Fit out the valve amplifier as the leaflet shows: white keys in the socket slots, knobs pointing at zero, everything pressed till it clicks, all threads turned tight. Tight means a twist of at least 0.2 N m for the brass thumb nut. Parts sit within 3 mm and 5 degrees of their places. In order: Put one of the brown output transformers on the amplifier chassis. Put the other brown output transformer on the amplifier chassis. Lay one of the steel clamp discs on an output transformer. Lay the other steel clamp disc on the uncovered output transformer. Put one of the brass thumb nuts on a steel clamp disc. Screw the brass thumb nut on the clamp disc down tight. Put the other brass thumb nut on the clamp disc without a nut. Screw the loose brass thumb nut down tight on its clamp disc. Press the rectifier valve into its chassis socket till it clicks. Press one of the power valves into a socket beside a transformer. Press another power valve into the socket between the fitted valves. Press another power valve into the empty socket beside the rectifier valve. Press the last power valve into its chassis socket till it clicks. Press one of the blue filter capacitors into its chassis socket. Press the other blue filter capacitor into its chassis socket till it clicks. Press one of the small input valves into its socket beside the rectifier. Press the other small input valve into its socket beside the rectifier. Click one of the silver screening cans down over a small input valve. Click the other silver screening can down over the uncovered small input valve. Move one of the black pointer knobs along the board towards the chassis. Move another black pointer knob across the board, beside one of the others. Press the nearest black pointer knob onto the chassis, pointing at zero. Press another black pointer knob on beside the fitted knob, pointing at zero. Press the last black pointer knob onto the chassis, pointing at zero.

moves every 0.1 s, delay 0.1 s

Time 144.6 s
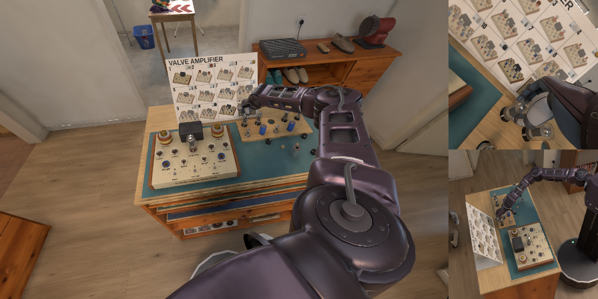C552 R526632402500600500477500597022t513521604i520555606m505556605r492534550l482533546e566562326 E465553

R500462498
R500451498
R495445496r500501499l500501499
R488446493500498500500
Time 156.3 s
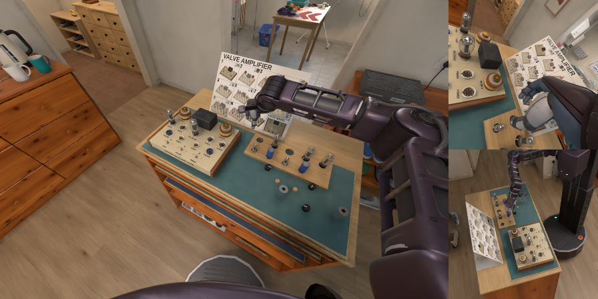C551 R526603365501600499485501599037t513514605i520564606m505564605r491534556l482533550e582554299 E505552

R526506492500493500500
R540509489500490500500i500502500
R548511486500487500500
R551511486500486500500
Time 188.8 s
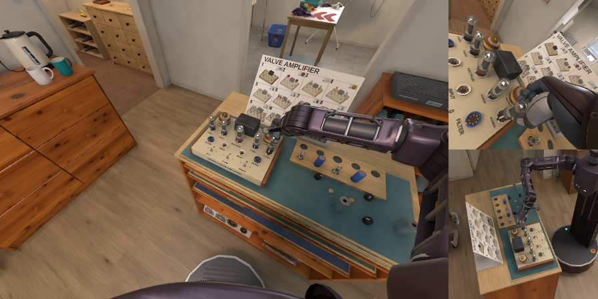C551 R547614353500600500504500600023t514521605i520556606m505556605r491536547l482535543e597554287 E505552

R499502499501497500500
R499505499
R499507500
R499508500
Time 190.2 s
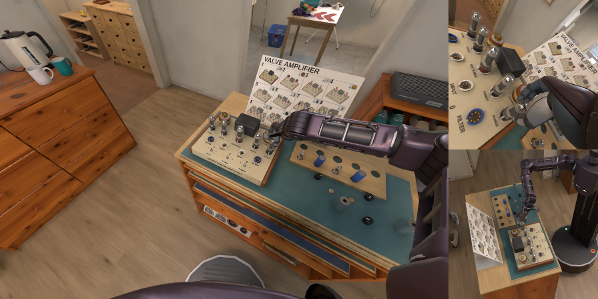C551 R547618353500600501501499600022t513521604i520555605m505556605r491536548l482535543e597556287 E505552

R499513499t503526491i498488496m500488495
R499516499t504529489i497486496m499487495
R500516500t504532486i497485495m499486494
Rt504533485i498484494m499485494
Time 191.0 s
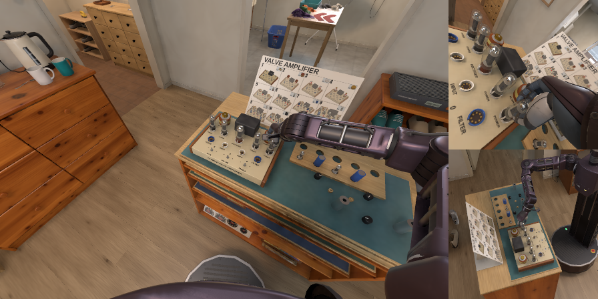C551 R547619354499600502502498600020t512523604i521554604m504556604r492536547l482535543e597558288 E505552

R501504500t504528489i497488496m501487495r500501500
R501497500t503524492i497490497m501488497
R500496500t503522493i497490497m500489497
Rt502520494i497491497m500490497
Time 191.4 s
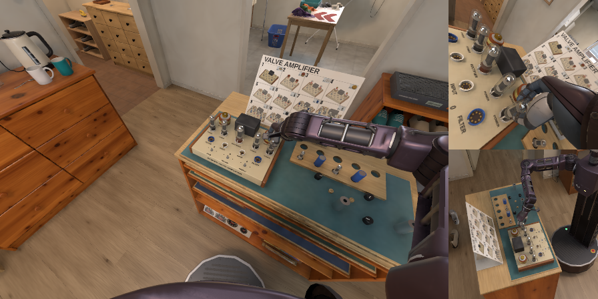C552 R547618353499600500502500600021t512522604i521555605m505556605r492536547l482535543e597557286 E505552

Rt502519494m500491497
Rt502519495i498492498
Rt501518495i499492498m500492497
Rt501509498i500496499m500496499
R500499499t500500499i500500499m500499500
R499500499t500498500i499502500m500502500
R499500499t500496500i499504500m500504500
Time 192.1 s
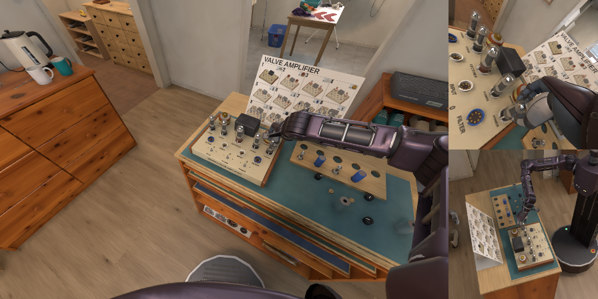C551 R547618353499600500502500600025t513520604i520557605m505557605r492536547l482535543e597557286 E505552

R499500499t500494500i500507500m500507500r500500501l500500501
Ri500506500r500498505l500499503
Rt500497500m500503500r500499503
R499497499r500498505l501498504e500494500
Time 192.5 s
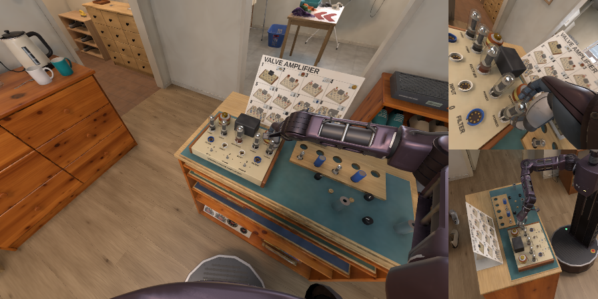C551 R547619353499600500502500600037t513514604i520563605m505564605r492535551l482534546e597557287 E505552

R500485499t500501500r500499504
R504475498500500499500t500499500i500502500m500502500l500499503
R521482495500500495500
R539496493500500490500r500500501l500500501
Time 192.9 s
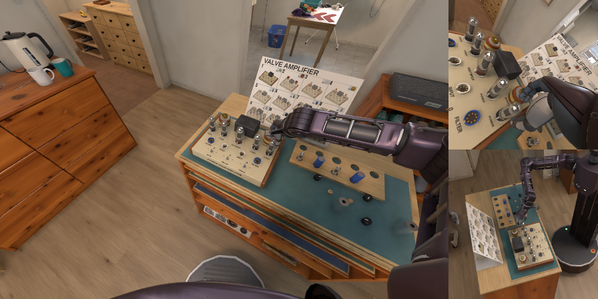C551 R551613352502600500502500600039t513514604i520565605m506565605r492534554l482533549e599554284 E505552

R548509492500500488500r500500501
R550516491500500488500l501500501
R551519491499500488500e515501479
R550519491499500488500e512501482
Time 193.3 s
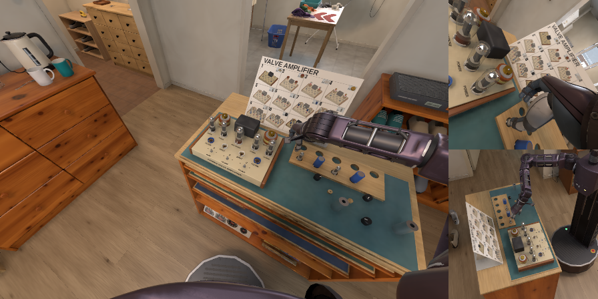C551 R571619349518598500502500600040t513513604i520565605m506566605r492534555l482532550e605555276 E505552

R550519492500500488500e511504482
R548518492500500488500e509506484
R542516492500500489500e507504487
R532512494500500492500
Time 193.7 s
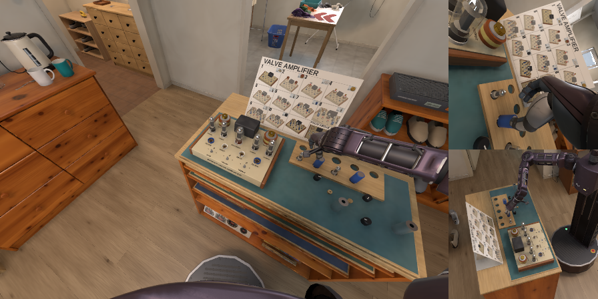C551 R592627346534594500502500600040t513513604i520565605m506566605r492534555l482532550e609557270 E505552

R517506496500500496500
hold
R499499500
hold
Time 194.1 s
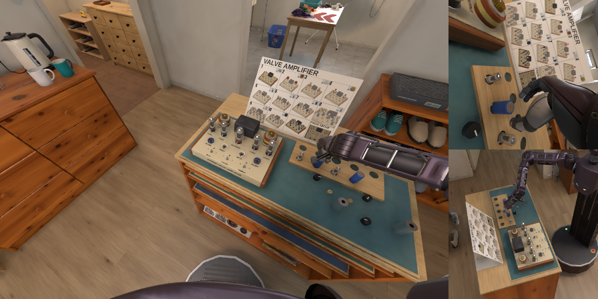C551 R597629345537593499502500600040t513513604i520565605m506566605r492534555l482532550e609557269 E505552

hold
hold
R499510499t500501500m500499500
R498520499t500506499i500497500m500497499l500500499
R499522499t500501500i500500501m500499500l500501500
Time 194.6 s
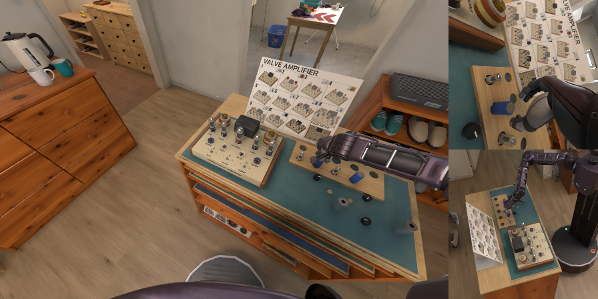C551 R597631345537593499502500600039t513514604i520565605m505565605r492534555l482532550e609559270 E505552

R499517500t500506500i500497500m500497500l500500499
R499509500t500499501i500499500m500499501l500500501
Rt500499500m500499500
hold
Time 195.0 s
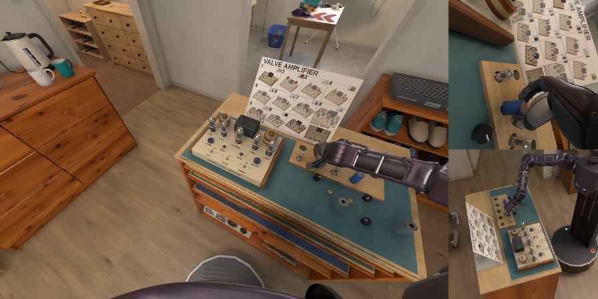C551 R596637345537593499502500600033t513517605i520563605m505563605r492534555l482533550e608562271 E505552

R499499499t500505500i500495500m500494500
Rt500505500m500495500
Ri500495500m500495500
Rt500504500i500495500m500495500
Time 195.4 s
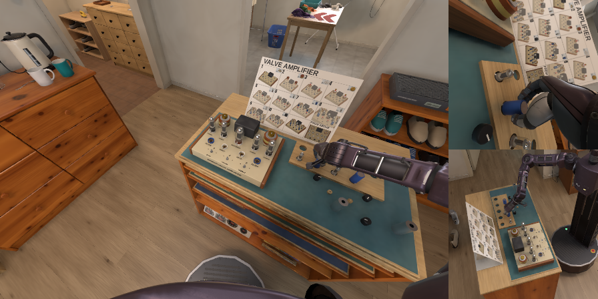C551 R596637345537593499502500600026t513520605i520558605m505558605r492534555l482533551e608562271 E505552

Rt500504500i500495500m500495500
Rt500501500i500499500m500499500
Rt500507498i499497499m500498498l500500499
Rt501513496i499495498m500495497r500500497l500500498
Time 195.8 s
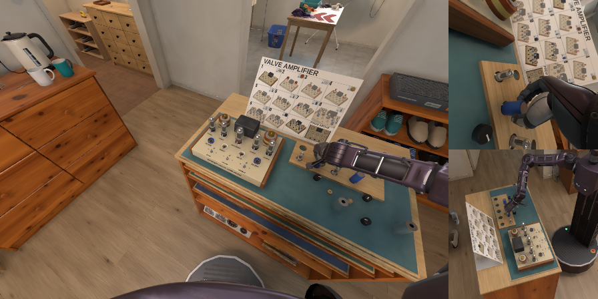C551 R597637345537593499502500600024t513520605i520557606m506557606r492534555l482533550e608562271 E505552

Rt501516495i499493498m499493497l501500498
Rl501500498
Ri499492498m499492498r500500498l501500498
Rr500500498
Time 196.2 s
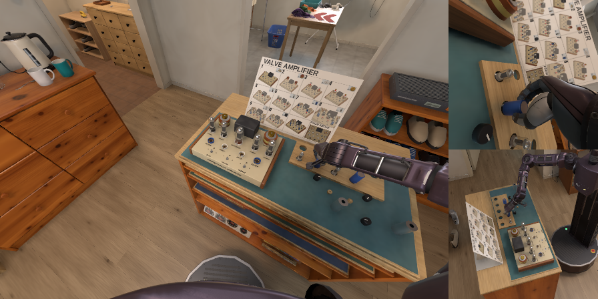C551 R597637345537593499502500600022t513522604i520557605m505556605r492534552l483533548e608562271 E505552

Rr500500498l500500498
hold
R499492499r500500498l500500498
R499478499
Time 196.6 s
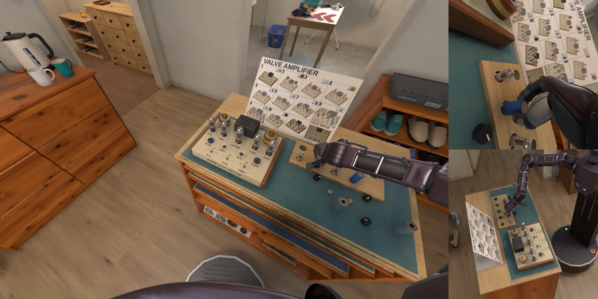C551 R596636345537593499502500600022t513522604i520556605m505556605r492534550l482533546e608561270 E505552

R499463499
R499451499r500501498l500501498e507478491
R497446500e507476490
R494443501500499500500e505478492
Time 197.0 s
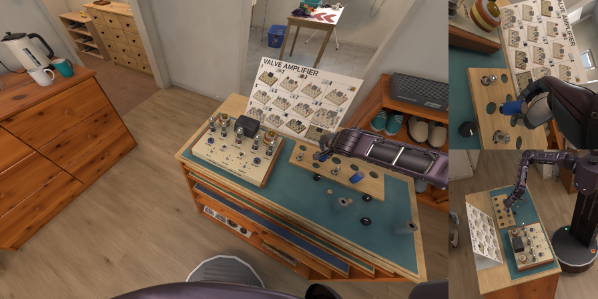C551 R596619345537593500502500600022t513522604i520556605m505556605r492534548l482534544e611553267 E505552

R483450503500496500500
R468461506500492500500r499501499l500501500
R455475509499489499500
R448487511499487499500e487490523
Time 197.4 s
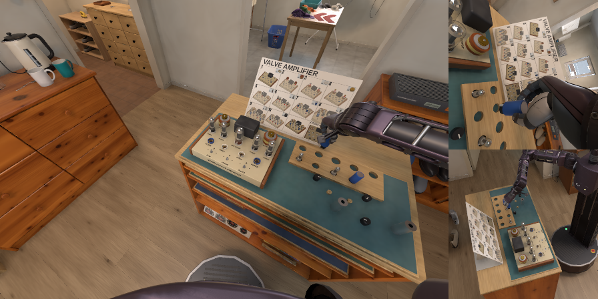C551 R585603348537593503492500600022t513522604i520556605m505556605r491535547l482534543e610548269 E505552

R445493512500486500500
R445496511500486500500
R445496510500487500500
R444497511500487500500
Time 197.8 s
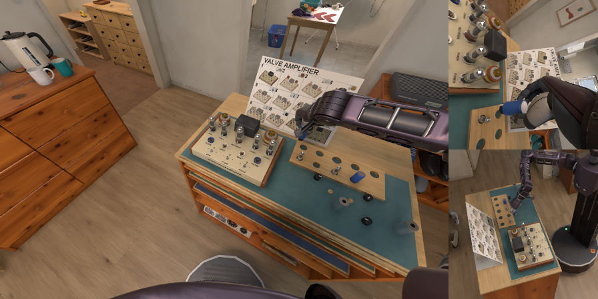C551 R563599353536593510473500596022t513522604i520556605m505556605r491535547l482535543e602545280 E505552

R444496511500486501500e475496528
R444496511500486501500e473496527
R445496511501486500500e473498525
R445496510501486500500e471499524
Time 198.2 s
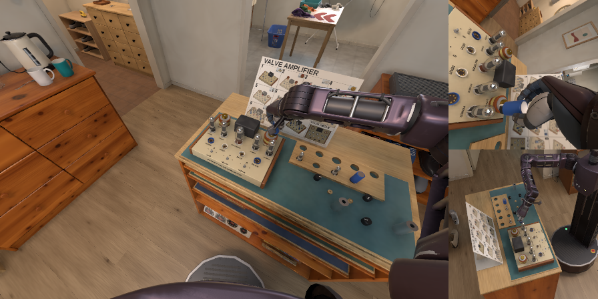C551 R541599358534593517455500589022t513522604i520556605m505556605r491535547l482535543e591544292 E505552

R445496510500486500500e469499523
R446496511500486500500e468498521
R445496511501486500500e465497520
R445496511501487501500
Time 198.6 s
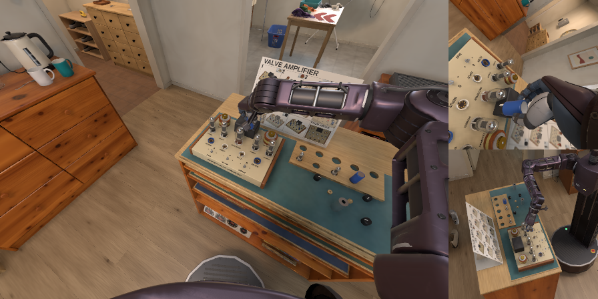C551 R519598363530593523438500578022t513522604i520556605m505556605r491535547l482535543e577543301 E505552

R444496510500486501500
R445496510500486500500
R448503510501487500500
R452516509501488500500
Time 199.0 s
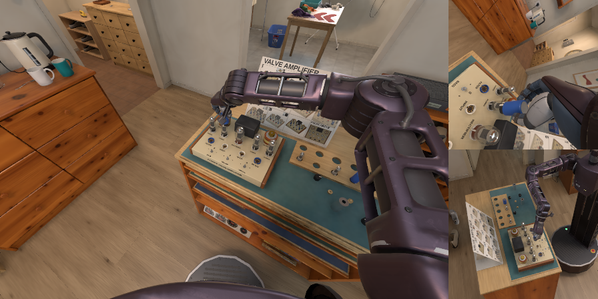C551 R497597368525593528424500565022t513522604i520556605m505556605r491535547l482535543e561545308 E505552

R463532507500491500500t500514497i499492498m501492497r500501500e468520507
R480544503501495500500e479527504
R493547501e489529501
R500541499e495526499
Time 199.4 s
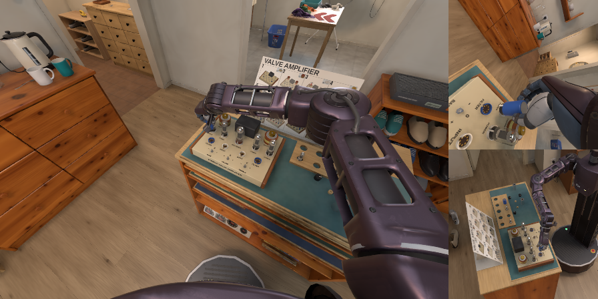C552 R487612370522593530419500558022t512521604i520555605m506556605r491536547l482535543e552554310 E505552

R500527499
hold
R499503499
hold
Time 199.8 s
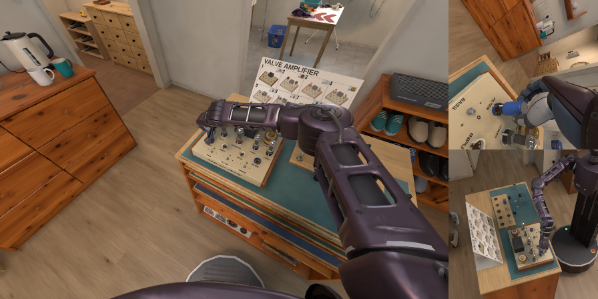C552 R487620370522593531419500558022t512521605i520555605m506556605r491536547l482535543e550559309 E505552

Rt502515496m499493497
R500499499
hold
hold
R500499498
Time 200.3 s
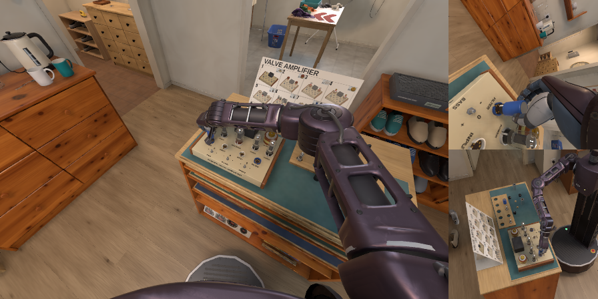C552 R487620370522593531419500559022t512521605i520555605m505556605r491536547l482535543e550559309 E505552

hold
hold
hold
R499500500499500501500
R499501500498501501500
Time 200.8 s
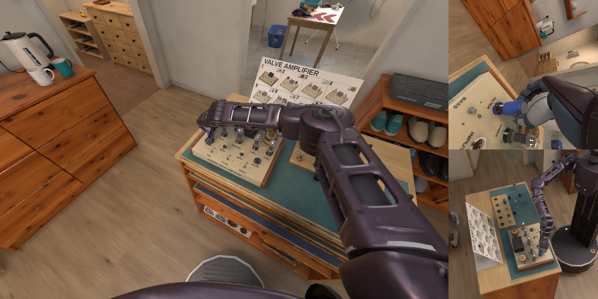C552 R487620370522593531419500559022t512521605i520555605m505556605r491536547l482535543e551559309 E505552

R499501501497502502500
R499501501498502502500
R499504500499501501500t503515496
R499507499
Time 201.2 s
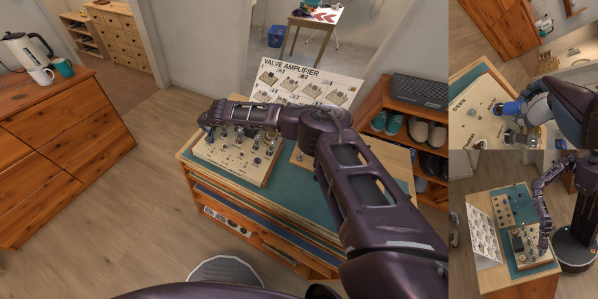C552 R487621371520594527420500560022t512521605i520555605m505556605r491536547l482535543e550560309 E505552

R499508499
R500508499
R500505499
R499502499
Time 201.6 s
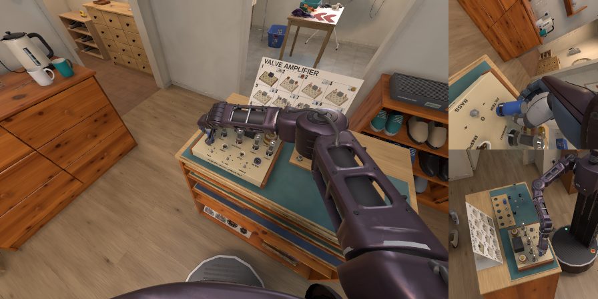C551 R487624371520594527420500560022t513521605i520556605m505555605r491536547l482535543e549562309 E505552

hold
hold
Rt502519494i499491497m500492497
Rt503528489i498486496m499487495
R500503500t504531487i498485495m499486494
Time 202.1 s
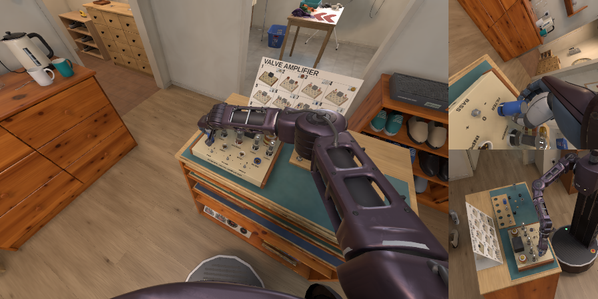C551 R487625371520594527420500560021t513522604i520555605m506555605r491536547l482535543e549562309 E505552

R500506500t504532486i498483494m499484493
R500509500
R500512501
R501512501
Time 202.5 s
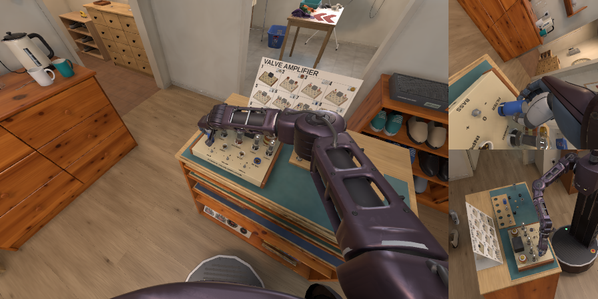C551 R487625372520594528420499560020t512523604i521555605m505556605r491536547l482535543e549564310 E505552

hold
hold
R500503501t504529488i497486495m500486494
R499497500t504526490i497488496m500487495
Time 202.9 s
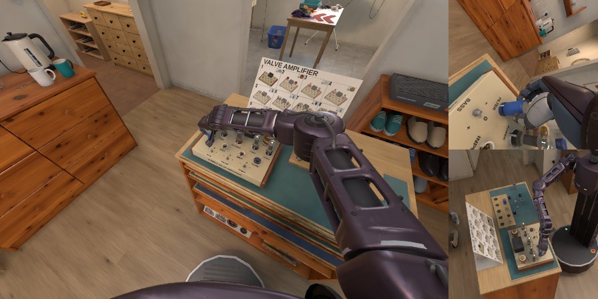C551 R487626372520594528420499560020t511523604i521554605m505555605r491536547l482535543e549564310 E505552

R499496500t503523492i497489497m500489496
Rt503521493i498490497m500490496
R499497499t502520494i498490497m500491497
Rt502518495i498490497
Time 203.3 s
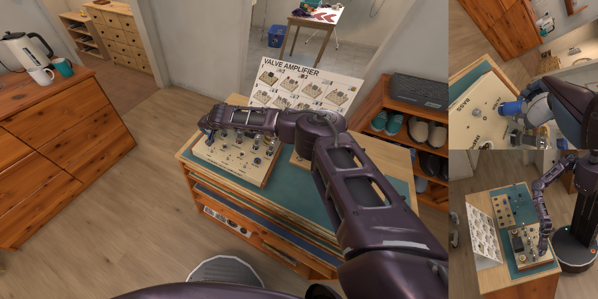C552 R487625370520594527420500560021t512522604i520555605m505555605r491536547l482535543e550563309 E505552

Rt501518495i498491498
R499498499t501509498i499495499m500495499
R499499499t500501500i501500500m500500499
R499500499t500498500i500502500m500502500
Rt500497500i500504500m500504500
Rt500493500i500508500m500508500r500500501l500500501
Ri500507500r500500503l500499503
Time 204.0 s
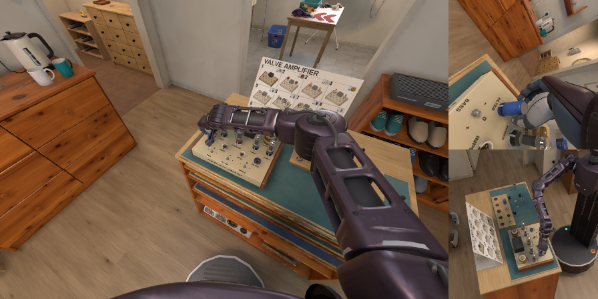C551 R487625371520594527420500560030t512517605i520560606m505560606r491536547l482535543e549563309 E505552

Rt500497500i500504500m500504500r500498505
Rr500499503l501498503
Rr500499504l501499503
R500493499r500499504l501499502
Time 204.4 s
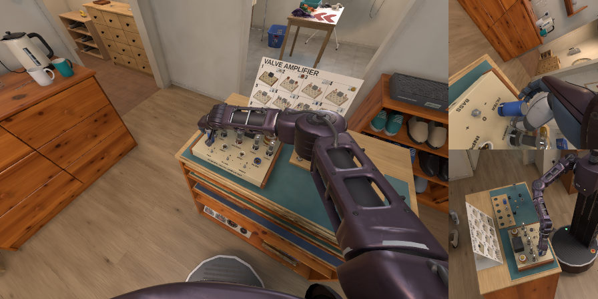C552 R487625371520594527420500560037t512514605i520564606m505564606r491535552l482533547e549563309 E505552

R500481499r500499503e503486502
R499468499t501501500l500500501e505478502
R499458499r500500501l500500501e505473502
R499458498
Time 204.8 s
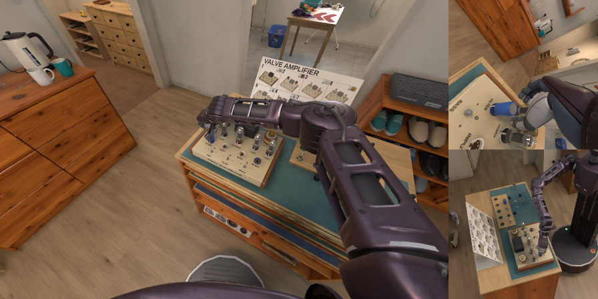C552 R487613371520594527420500560037t513515605i520564606m505564606r492534555l482532549e551555310 E505552

R499465499l500500501
R499477499
R499489499
hold
